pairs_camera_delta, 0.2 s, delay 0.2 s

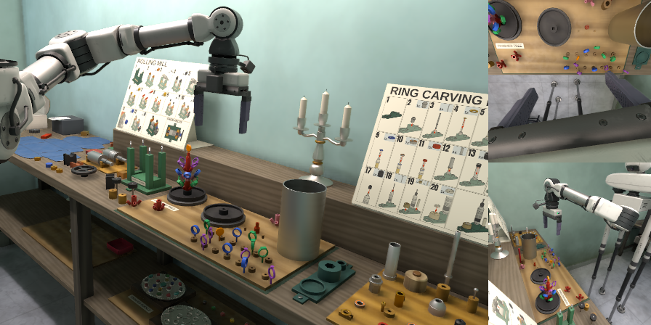R -56 -89 945, -7 96 27, 88 19 -44, 110. Camera 461, 7 -96 -27

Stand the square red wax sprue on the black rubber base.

position x=+55 y=+39 z=+22 rotation rx=+0.1 ry=-5.6 rz=-1.9 grip=-40
